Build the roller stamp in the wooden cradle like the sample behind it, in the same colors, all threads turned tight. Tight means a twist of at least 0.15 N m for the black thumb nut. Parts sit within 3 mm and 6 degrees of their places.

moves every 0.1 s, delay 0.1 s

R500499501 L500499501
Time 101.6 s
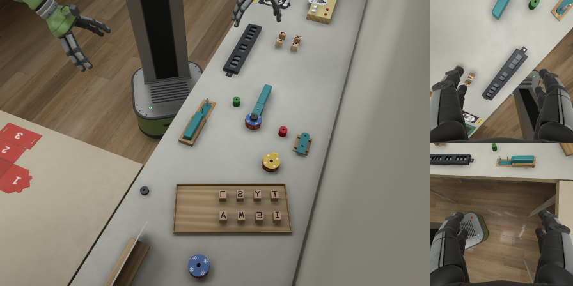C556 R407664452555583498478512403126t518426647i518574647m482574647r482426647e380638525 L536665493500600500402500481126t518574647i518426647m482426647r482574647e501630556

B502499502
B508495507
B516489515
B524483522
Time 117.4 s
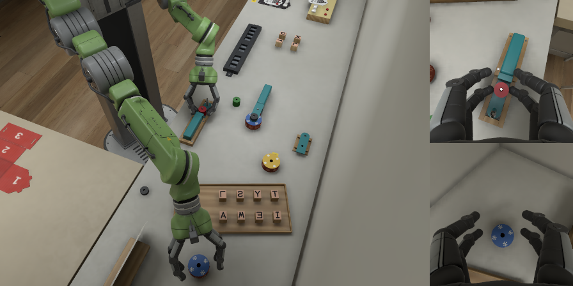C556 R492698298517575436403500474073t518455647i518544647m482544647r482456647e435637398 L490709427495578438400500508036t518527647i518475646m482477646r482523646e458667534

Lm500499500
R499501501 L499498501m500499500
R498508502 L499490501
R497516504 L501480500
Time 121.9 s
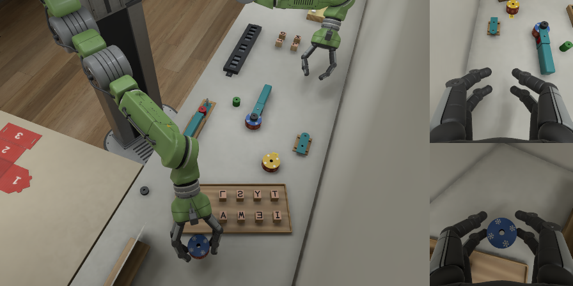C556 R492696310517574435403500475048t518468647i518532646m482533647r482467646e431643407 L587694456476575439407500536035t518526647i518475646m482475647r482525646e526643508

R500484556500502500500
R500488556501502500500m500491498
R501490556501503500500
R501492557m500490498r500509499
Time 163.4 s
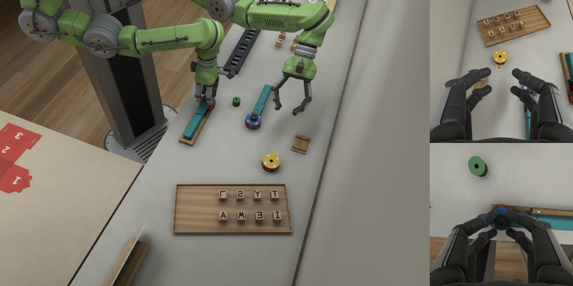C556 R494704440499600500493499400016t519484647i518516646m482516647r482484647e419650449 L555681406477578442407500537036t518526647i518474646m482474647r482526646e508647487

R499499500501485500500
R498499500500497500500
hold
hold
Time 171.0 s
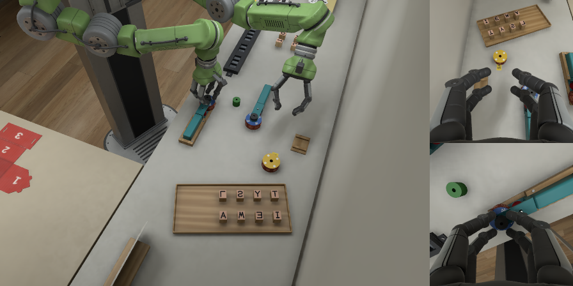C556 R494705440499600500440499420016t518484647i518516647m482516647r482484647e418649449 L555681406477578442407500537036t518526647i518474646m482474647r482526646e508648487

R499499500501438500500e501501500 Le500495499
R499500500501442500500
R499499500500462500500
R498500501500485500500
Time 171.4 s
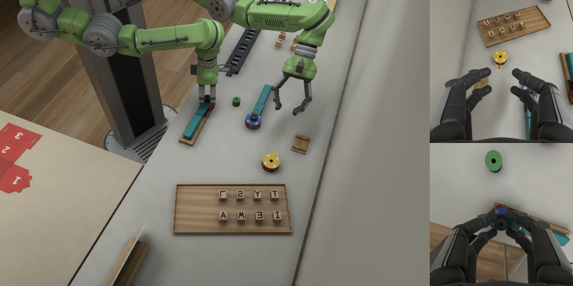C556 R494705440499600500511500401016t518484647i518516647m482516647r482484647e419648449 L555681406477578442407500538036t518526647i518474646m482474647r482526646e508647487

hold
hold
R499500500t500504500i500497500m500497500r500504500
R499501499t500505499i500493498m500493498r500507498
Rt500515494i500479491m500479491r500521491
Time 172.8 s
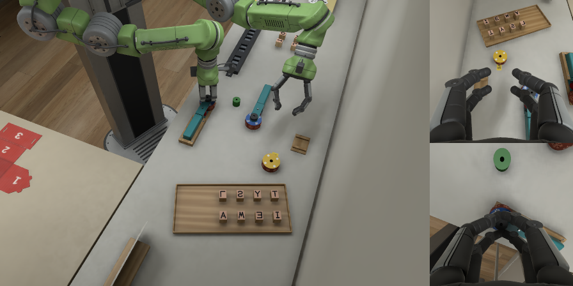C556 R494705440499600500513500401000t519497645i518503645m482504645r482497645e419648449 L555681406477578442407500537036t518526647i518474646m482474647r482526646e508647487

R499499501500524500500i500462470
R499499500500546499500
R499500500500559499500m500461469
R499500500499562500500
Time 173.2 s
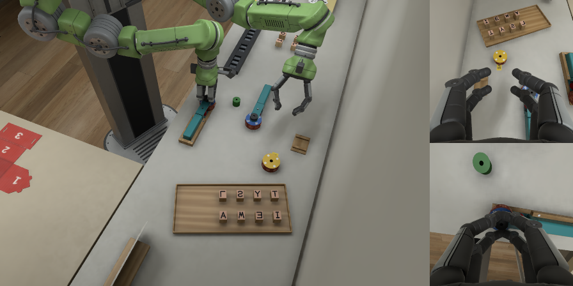C556 R494705440499600501460500408000t519496646i518504645m482504645r482498644e418651449 L555681406477578442407500537036t518526647i518474646m482474647r482526646e508647487

R499500500500562500500
R499499500500562500500i500463471
R499500500500562500500
R499500501499561500500
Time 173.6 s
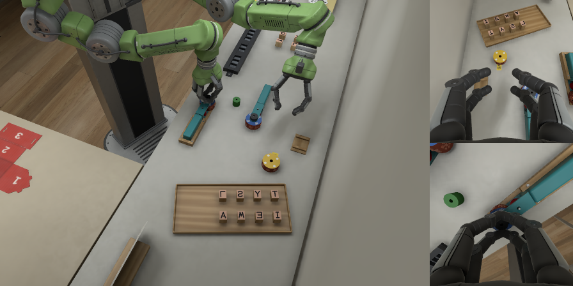C556 R494705439500600501408500462000t519496645i518503645m482505646r482498644e419655448 L555681406477578442407500537036t518526647i518474646m482474647r482526646e508647487

R499500501499561500500
R499500501500562500500
R499500500500562499500t499528481
R499500500500561499500
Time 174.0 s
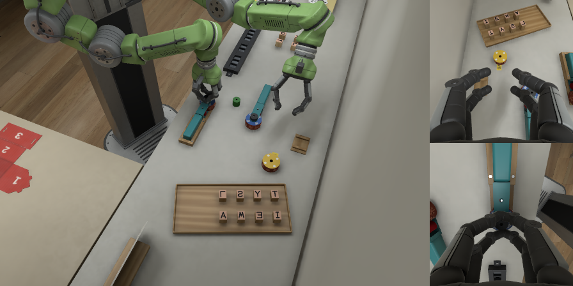C556 R494705440501600501417500555000t519496645i518502644m482505646r482499644e419660448 L555681406477578442407500537036t518526647i518474646m482474647r482526646e508647487

R499500500500561500500
R499500500500562500500
R499500500500562500500
R499500500500561500500r500536472
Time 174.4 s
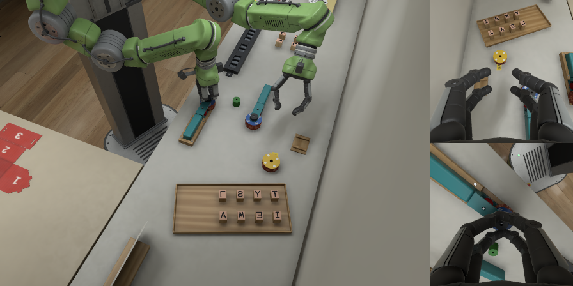C556 R494705440501600500488500599000t519495646i518501643m482505646r482499644e420664449 L555681406477578442407500537036t518526647i518474646m482474647r482526646e508647487

R499500500500561500500i500465473
R499500500500562500500t500529480e504504500
R499500500500562500500e503500500
R499500500500561500500e502499500
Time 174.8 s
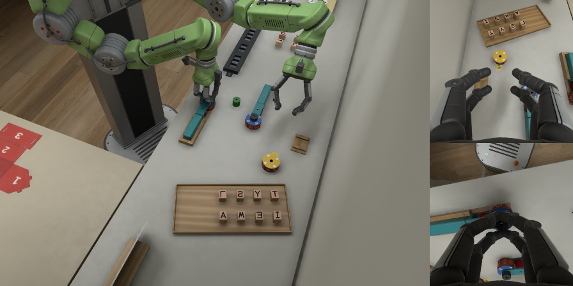C556 R494705440501600499569500573000t519495646i518500643m482506647r482499643e421666449 L555681406477578442407500537036t518526647i518474646m482474647r482526646e508647487

R499500500500561500500m500459467e502499500
R499500500500562500500e501498500 Le501500499
R499500500500562499500t499530479
R499500500500562499500
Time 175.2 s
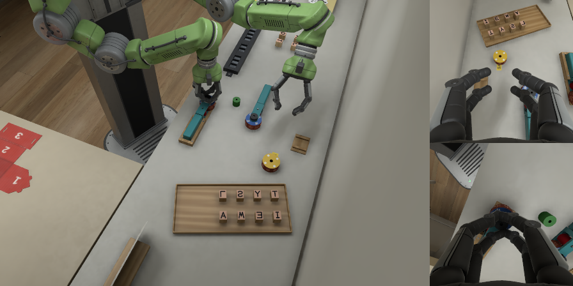C556 R494705440499600499600501505000t519494647i518500643m482506647r482500643e421666449 L555681406477578442407500538036t518526647i518474646m482474647r482526646e508647487

R499500500500562500500
R499500500500558500500
R499500500500537500500i500466474
R498500500500515500500
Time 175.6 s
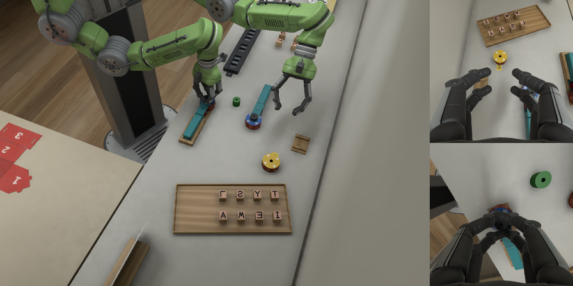C556 R494705440499600499569500428000t519493647i518500643m482507647r482500643e423669448 L555681406477578442407500537036t518526647i518474646m482474647r482526646e508647487

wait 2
Ri500467475r500534474
Rt500523485i500476484m500468477r500524483
Rt500506495i500497498m500489492r500502497
Rt500493499i500514503m500506498r500486503
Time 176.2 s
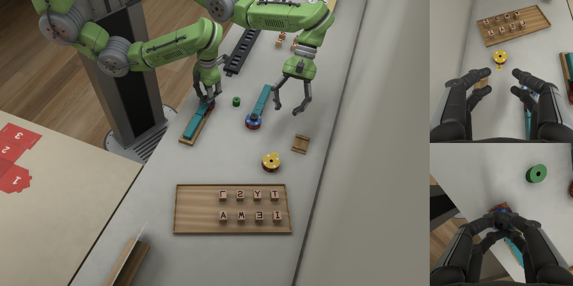C556 R494705440499600499568500426000t519491647i518500642m482507646r482500643e423669448 L555681406477578442407500537036t518526647i518474646m482474647r482526646e508647487

Rt499493500i500516504m500509500r500484504
hold
Ri500510503r500490503
Rt500499500i500504501r500496501
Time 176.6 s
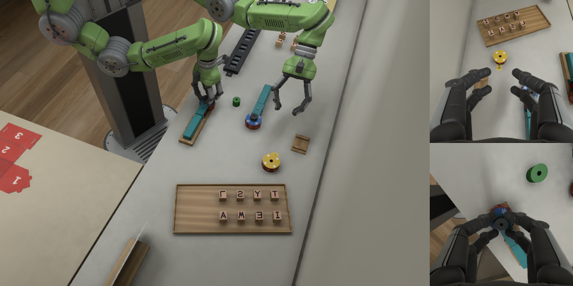C556 R494705440499600499568500426014t518485647i518514646m482515646r482486646e423669448 L555681406477578442407500537036t518526647i518474646m482474647r482526646e508647487

R499499500500496500500i500501500r500499500
R499499500500476500500
R499498501500454500500
R499498501500441500500
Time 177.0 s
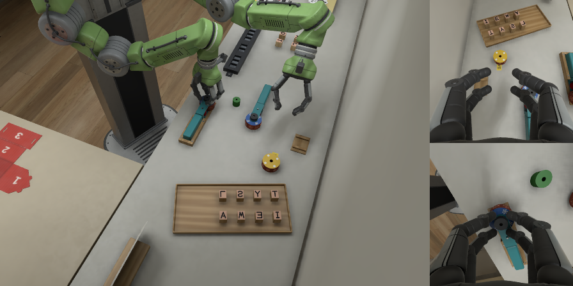C556 R494705439499600499582500443016t518484647i518516646m482516646r482484647e423669448 L555681406477578442407500537036t518526647i518474646m482474647r482526646e508647487

R499498500500439500500
R498499500500439500500
R499499500500439500500
R499499501500439500500
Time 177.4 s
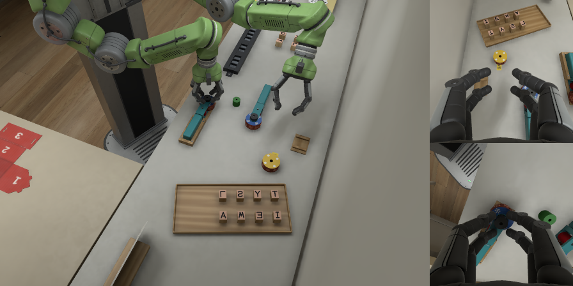C556 R494705440500600498594501535016t518484647i518516646m482516646r482484646e421665449 L555681406477578442407500538036t518526647i518474646m482474647r482526646e508647487

R499499500500439500500
R498499500500439500500
R498500500500439500500
R499499500500440500500
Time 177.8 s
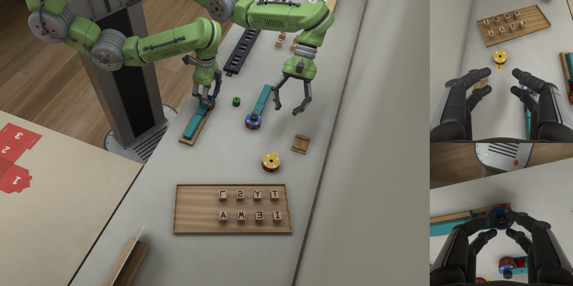C556 R494705440501600499534501594016t518484647i518516646m482516646r482484646e419662449 L555681406477578442407500538036t518526647i518474646m482474647r482526646e508647487

R499499500500440500500
R499499500500439501500
R499500500500439500500
R499500500500439500500
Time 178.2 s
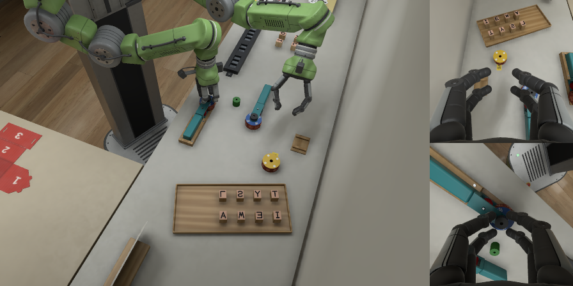C556 R494704440501600500451500587016t518484647i518516646m482516646r482484646e419658449 L555681406477578442407500537036t518526647i518474646m482474647r482526646e508647487

R498500500500439500500
R499499500500439500500
R499499500500439500500
R499499500500439500500
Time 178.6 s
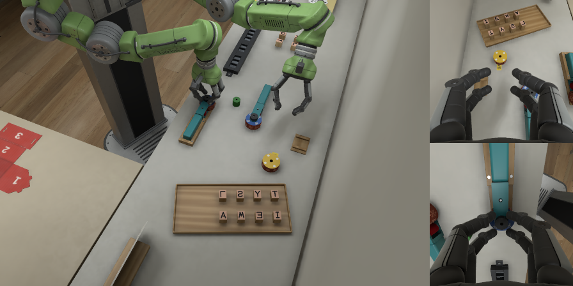C556 R494704439500600501402500519016t518484647i518516646m482516646r482484646e418655449 L555681406477578442407500537036t518526647i518474646m482474647r482526646e508647487

R498499501500439500500
R498499501500439500500
R499499500500439500500
R499500500500439500500
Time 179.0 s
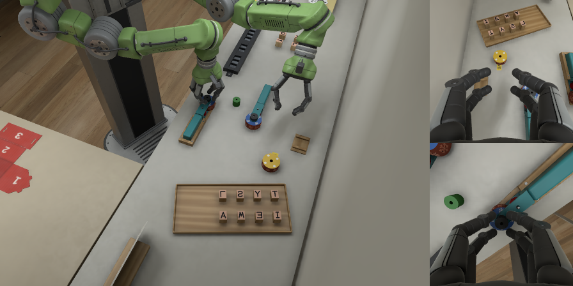C556 R494704440499600501416500446016t518484647i518516646m482516646r482484646e418652449 L555681406477578442407500537036t518526647i518474646m482474647r482526646e508647487

R499500500500439500500
R499499500500439500500
R499499500500443500500e501500500 Le501499499
R499499501500463500500
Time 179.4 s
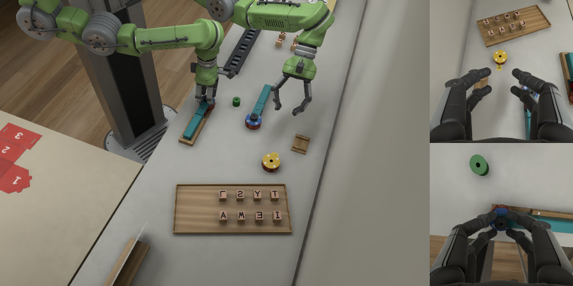C556 R494704440499600500495500400016t518484647i518516646m482516646r482484646e418648449 L555681406477578442407500538036t518526647i518474646m482474647r482526646e508647487

R499500500500485500500
R499499500
hold
Rt500503500i500498500m500498500r500503500
Rt500503499i500496499m500495499r500505499
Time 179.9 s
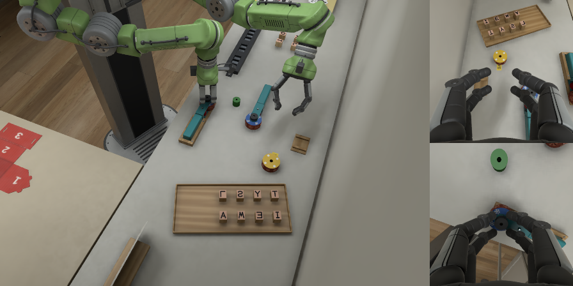C556 R494705440499600500508500400016t518484647i518516646m482516646r482484646e418649449 L555681406477578442407500537036t518526647i518474646m482474647r482526646e508647487

R498501500t500512495i500484493m500483493r500517493
Rt500504500i500497500m500497500r500503500
Ri500500502m500499502r500501502
Rt500500503i500502504m500501503r500499503
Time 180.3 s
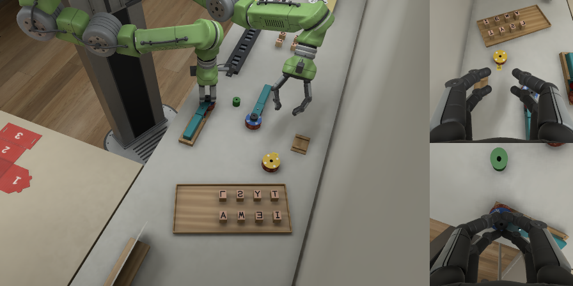C556 R494705440499600500508500400000t518492644i518507643m482507644r482493644e418649449 L555681406477578442407500537036t518526647i518474646m482474647r482526646e508647487

Rt500503501i500498501m500498501r500503501
Rt500505500i500496500m500496500r500505500
Ri500495500m500496500
Rt500507496i500490495m500490495r500510495
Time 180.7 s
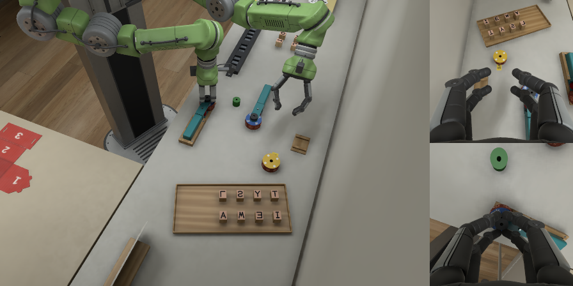C556 R494705440499600500508500400000t518494647i518508647m482507647r482493647e418649449 L555681406477578442407500537036t518526647i518474646m482474647r482526646e508647487

Rt500518489i500474485m500474484r500526484
Rt500529481i500461471m500460470r500540470
R499499501500504500500
R499499501500523500500t500522488i500470481m500469480r500531480
R499499500500544499500t500521488m500470481
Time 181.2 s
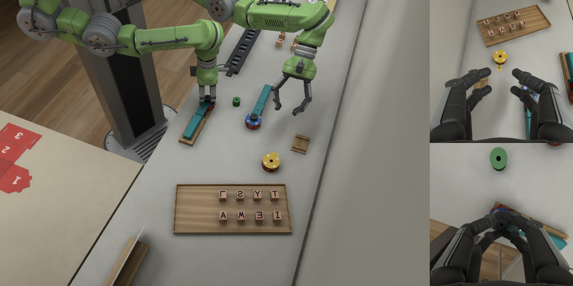C556 R494705440499600500503500400000t519496645i518506645m482505646r482496646e418649449 L555681406477578442407500537036t518526647i518474646m482474647r482526646e508647487

R499499500500556499500
R499499500500558500500t500524485i500467477m500466477r500534477
R499499500500559500500t500527483i500463474m500462473r500537473
R499499500500559500500t499529480i500460469m500460469r500540468
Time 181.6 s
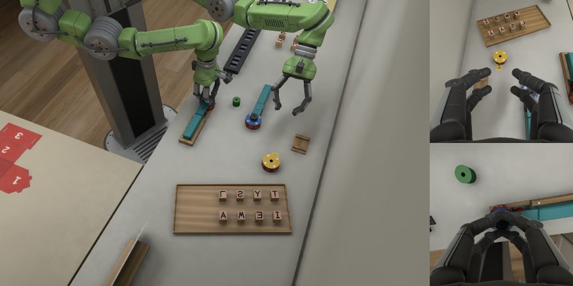C556 R494705440499600501433500426000t519496646i518506645m482505646r482496646e419654449 L555681406477578442407500537036t518526647i518474646m482474647r482526646e508647487

R499499500500559499500
R499499501500558500500
R498499501500558500500
R499499500499558500500
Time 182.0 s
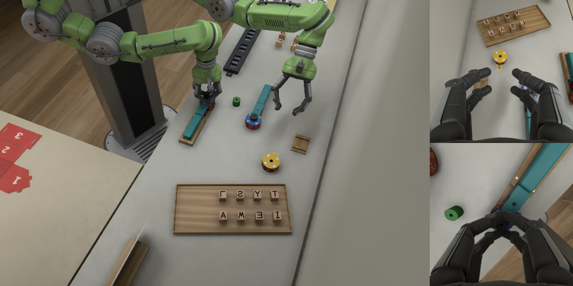C556 R494705440500600501400500500000t518496645i518506645m482505645r482496645e419658449 L555681406477578442407500537036t518526647i518474646m482474647r482526646e508647487

R499499500500559500500
R499499501500559500500
R499499500500559500500
R499499501500559500500
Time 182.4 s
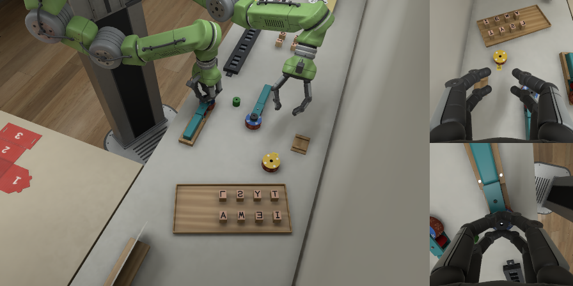C556 R494705440501600500432500574000t518497645i518505645m482505645r482496645e419662449 L555681406477578442407500537036t518526647i518474646m482474647r482526646e508647487

R499499501500558500500t500528481i500462470
R499499501500558500500
R499499500500559500500
R499499500500559500500t500523485i500469478m500466477r500532477
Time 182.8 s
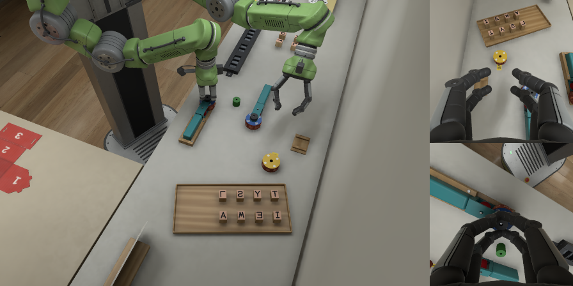C556 R494705440501600500498500600000t519497645i518503644m482504645r482497645e420665449 L555681406477578442407500537036t518526647i518474646m482474647r482526646e508647487

R499499501500559500500t500520488i500473483m500470481r500527482e502501500
R499500501500558500500
R498500500499559500500e501497500 Le501499499
R498501500500559500500t499524485i500470479m500465476r500531478
